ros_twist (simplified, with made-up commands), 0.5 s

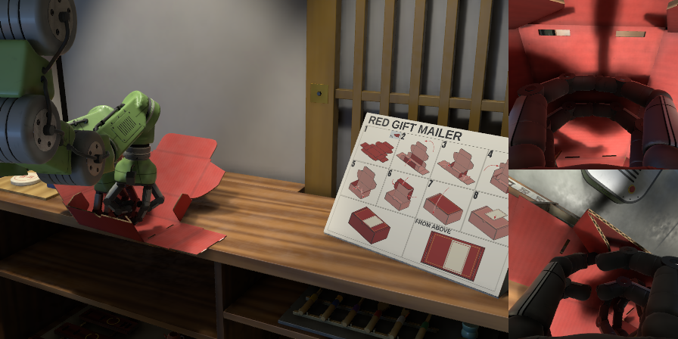R 423 -68 45, -10 7 -99, -53 84 12, 0, tips 0 0 147, 18 11 108, -18 11 108, -18 -11 108. L 483 35 -2, 4 -2 -100, 100 -6 4, 0, tips 18 6 128, 18 -4 128, -18 -5 128, -18 5 128. Base. Camera -553 -930 572, 83 46 -31, 48 -88 -2

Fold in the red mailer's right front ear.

right_twist: {linear: {x: 0.004, y: -0.026, z: 0.011}, angular: {x: 0.04, y: 0.00, z: -0.01}}
right_gripper: {position: 0.000}
right_thumb: {thumb_x: 0.000, thumb_y: 0.000, thumb_z: 0.000}
right_index: {index_x: 0.000, index_y: 0.000, index_z: 0.000}
right_middle: {middle_x: 0.000, middle_y: 0.000, middle_z: 0.000}
right_ring: {ring_x: 0.000, ring_y: 0.000, ring_z: 0.000}
left_twist: {linear: {x: 0.000, y: 0.000, z: 0.000}, angular: {x: 0.00, y: 0.00, z: 0.00}}
left_gripper: {position: 0.000}
left_thumb: {thumb_x: 0.001, thumb_y: 0.001, thumb_z: 0.002}
left_index: {index_x: 0.000, index_y: -0.002, index_z: 0.003}
left_middle: {middle_x: 0.000, middle_y: -0.002, middle_z: 0.004}
left_ring: {ring_x: 0.000, ring_y: 0.001, ring_z: 0.004}
cmd_vel: {linear: {x: 0.000, y: 0.000}, angular: {z: 0.000}}
